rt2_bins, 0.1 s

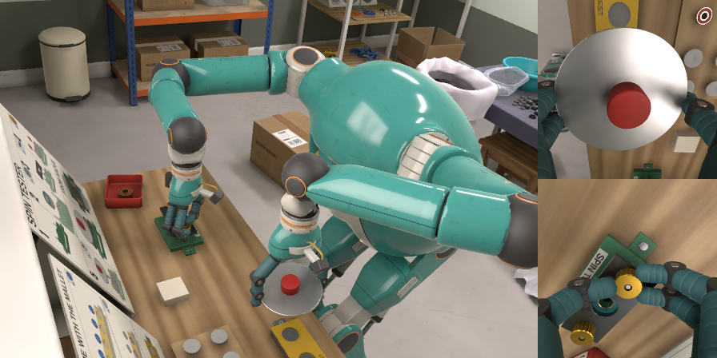R 483 -31 40, 0 0 -100, 76 65 0, 15, tips 0 -17 129, 12 15 131, -12 15 131. L 414 273 128, 0 0 -100, 100 0 0, 93, tips 0 58 145, 12 -54 147, -12 -51 147. Base. Camera 804 803 797, -43 -70 -56, -88 46 10

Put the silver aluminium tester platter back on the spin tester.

0 128 128 128 129 128 86 254 128 128 128 128 128 128 128 128 128 128 128 128 128 128 128 97 128 128 128 128 128 128 128 128 128 128 128 128
